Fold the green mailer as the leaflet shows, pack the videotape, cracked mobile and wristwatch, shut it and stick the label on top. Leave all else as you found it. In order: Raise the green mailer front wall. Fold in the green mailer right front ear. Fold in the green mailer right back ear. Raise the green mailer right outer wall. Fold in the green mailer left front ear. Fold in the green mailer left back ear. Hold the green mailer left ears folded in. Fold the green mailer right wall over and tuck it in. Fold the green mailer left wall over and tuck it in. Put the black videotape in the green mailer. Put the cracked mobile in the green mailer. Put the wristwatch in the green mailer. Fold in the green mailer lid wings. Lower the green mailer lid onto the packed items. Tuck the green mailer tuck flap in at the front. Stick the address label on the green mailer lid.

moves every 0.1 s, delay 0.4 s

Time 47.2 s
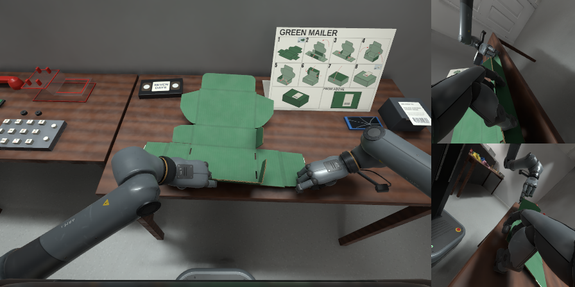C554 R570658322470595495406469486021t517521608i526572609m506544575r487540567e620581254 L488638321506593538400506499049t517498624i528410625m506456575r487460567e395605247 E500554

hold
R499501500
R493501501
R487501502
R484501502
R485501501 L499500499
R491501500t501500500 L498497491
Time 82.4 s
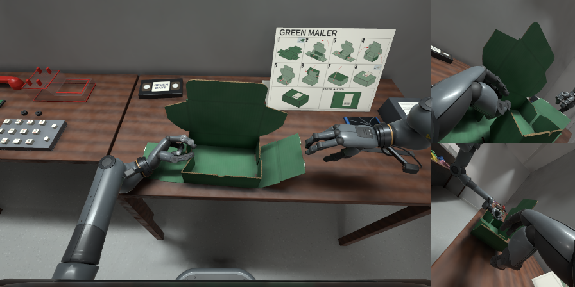C554 R576631336445583507417445510058t517510623i527585625m506585624r487540567e621578252 L480640348599515496492528404012t519465622i525439624m506434624r487459561e428621242 E500554

R463488504500500504500m500499501
R460492504499500504500e497505502
R460491505500500504500e496505503
R462493504501500505500e494508504
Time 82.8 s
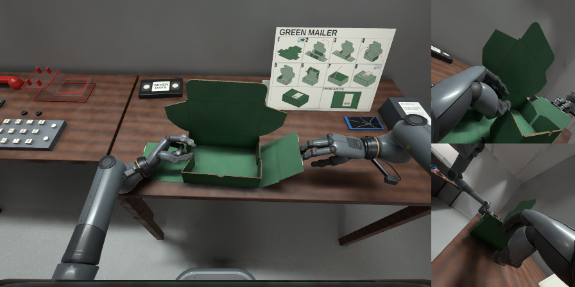C554 R569637337435575508425434509046t517519623i527581624m506582624r487540565e617585254 L480640348599515496492528404012t519465622i525439624m506434624r487459561e428621242 E500554

R463498503501500505500
R466503503
R469507503m500503501
R473512503500500498500
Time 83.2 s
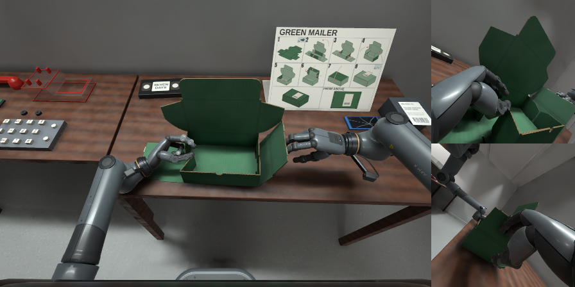C554 R553632338430571508430429509051t517513624i527581625m506579625r487540567e616588254 L480640348599515496492528404012t519464622i525439624m506434624r487459561e428621241 E500554

R477516503499500495500i500502500m500503500
R482516503498500489500
R487513503498500483500m500503500e508484512
R490511503499501481500i500503501e512478512 Lm500504499
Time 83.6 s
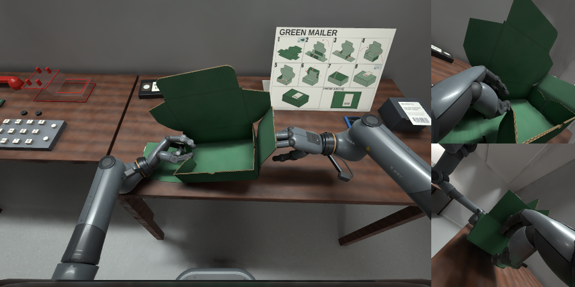C554 R539632339426567509434426508051t517513624i527579624m506580625r487540567e612593256 L480640348599515496492528404013t518466622i525439624m506434624r487459561e428621241 E500554

R491509502501502480500i500501501m500504501 L502506499
R491508501503503480500i500499500 L502506499497501499500
R491506501504504480500m500506501
R491506500506504481500m500507500
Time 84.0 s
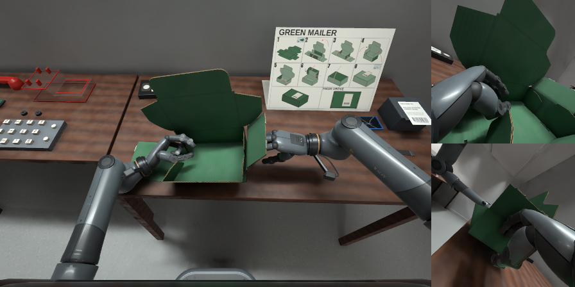C554 R532638340436576507424435510051t517512624i527581624m506580624r487540567e611592260 L480640349599516497492529405015t517467622i525439624m506432625r487459561e427621242 E500554

R493506500507504482500
R496506500508503483500
R496506499509503483500 Lm500501500
R497506499510503484500
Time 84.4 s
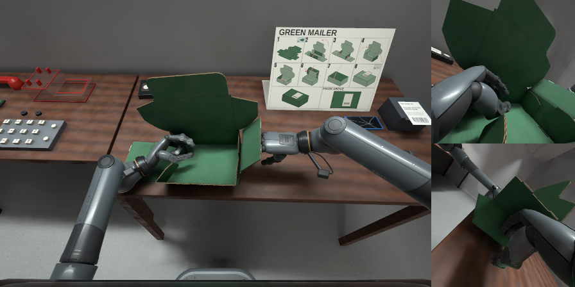C554 R530642341458590513410457511051t517512624i527581625m506579625r487540567e616583263 L480640349599516496492529405015t517467622i525439624m506433624r487459561e427621242 E500554

R497505498511502486500t500503500i500497500m500499500
R499504498509501490500t500505500i500495500m500495500 Lt500499500
R502503499506501495500i500495500
R504502499505501497500t500504500i500495500m500495500
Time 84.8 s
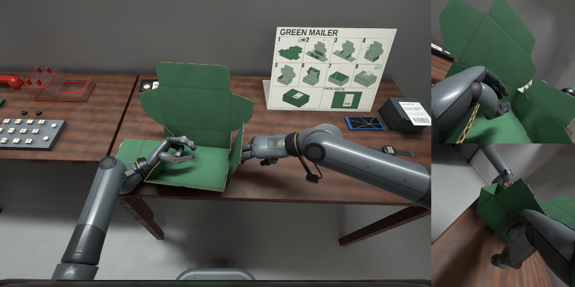C555 R529645340483595525403479512054t517512624i527581625m506584625r487540567e619576266 L480641348599515496492527404013t517467622i525439624m506436624r487459561e428621241 E500554

R504502499504500498500t500504500i500495500m500495500 Lt500503501i500498500m500501501r500500503
R503503499503500498500i500495500m500495500 Lr500500504
R503502500503500498500t500504500i500495500m500495500 Lr500500504
R503502500502500498500t500504500i500495500m500495500 Lr500500504
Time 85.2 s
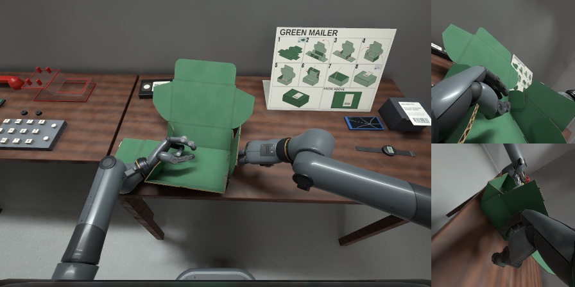C554 R529646340497593537401492512046t517516624i526576625m506581625r487540567e618581263 L481641348599515495492526404013t517467623i525439624m506436624r487459561e428621241 E500554

R503502500t500504500i500495500m500495500 Lr500500504
R503501500500500498500t500505500i499495500m500495500
R504501500t500505500i499495500m500494500
R503500500500500499500t500505500i499494500m500494500
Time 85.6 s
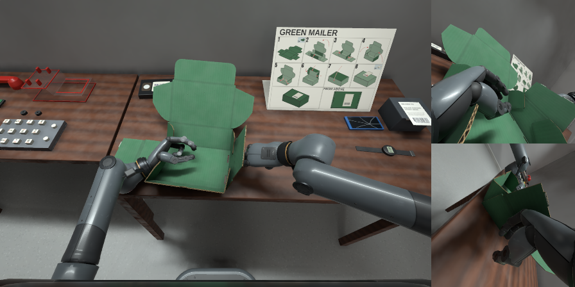C554 R530647340500591541401494512036t517520624i526570625m506574625r487540567e618582261 L481641348599515495492526404016t517469623i525437624m506437625r487459565e428621241 E500554

R503501499499500499500t500505500i499494500m500494500 Lr500501500
R503500499499500498500t499505500i499494500m500494500 Lr500501499
R503500500t499505500i499494500m500494500
R503500500500500498500t500505500i499494500m500494500 Lr500500499
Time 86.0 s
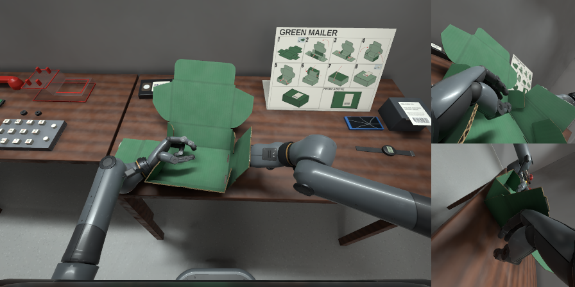C554 R532647340502591542401496512024t517526624i525564625m506567625r487540567e618582260 L481641348599515495492526404016t517469623i525437624m506437625r487459569e428621241 E500554

Rt500506500i500495500m500494500
R501501500t500506500m500494500 Lr500500499
Rt500506499i500498499m500495499
R500501500501501504500m500499499
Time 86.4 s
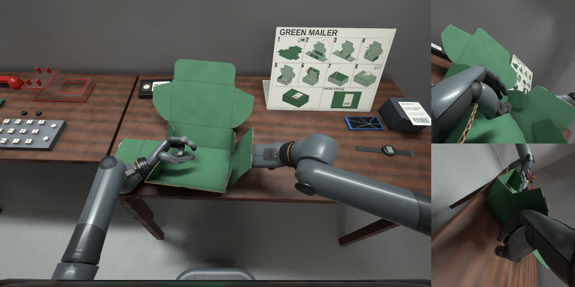C554 R533648339503591541401498512010t517532624i524557625m506560625r487540567e618581260 L481641348599515495492526404016t517469623i525437624m506437625r487460568e428621241 E500554

R501500500501501508500t501510497i500495498m500495498r500500499 Lr500499499
R502499500501500510500t503522491i499488495m500490495r500500497
R502499500501500510500t504525488i499486493m500488493
R502500500501500510500t503516493i499490496m500494496r500500497
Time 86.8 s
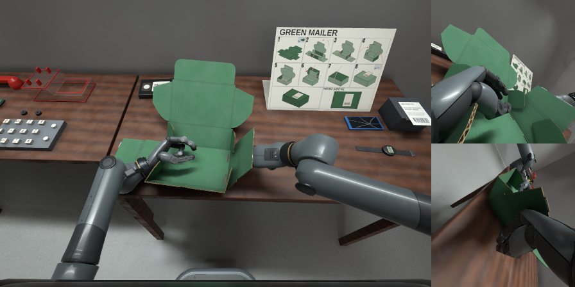C554 R534648339505591541401500512000t517538624i524552625m506552625r487540567e618580260 L481641348599515495492526404016t517469623i525437624m506437625r487460567e428621241 E500554

R501499500501500509500t501507497i500495498m500498499r500500497 Lr500500501
R501499500501500506500t500498500i500499500m500502501r500500497
Rm500502501r500500497
Rr500501498
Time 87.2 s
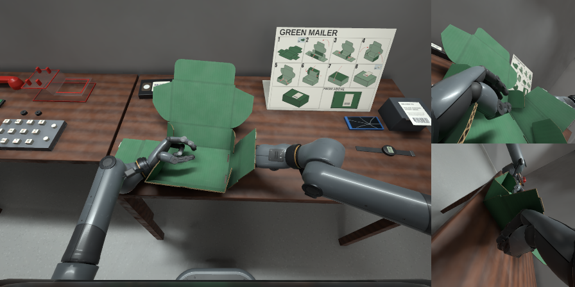C554 R534648339494590543402488512000t516543623i524551625m506549623r487540565e620578258 L480641348599515495492526404016t517469623i525437624m506437625r487459566e428621241 E500554

hold
Rr500501500
Rr500500501
Lr500501500
